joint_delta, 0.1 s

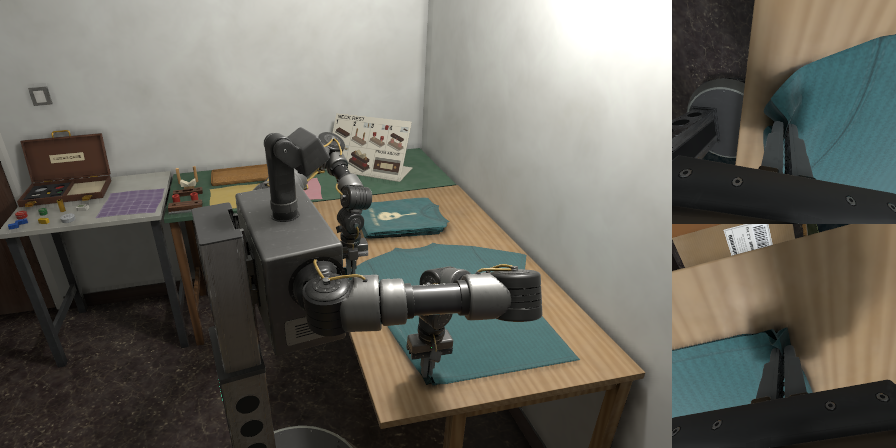R joints 94 23 -119 131 -66 -13 112, 358 -180 27, -3 1 -100, -99 14 3, 4. L joints 98 50 -123 140 -68 -16 77, 330 316 45, -1 0 -100, 99 -15 -1, 5. Torso joints 692. Base. Camera -173 -1056 1044, 28 83 -48, 94 -33 -4

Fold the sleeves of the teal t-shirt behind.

R510511510486504541477496 L534493513497486550509502 B500500500
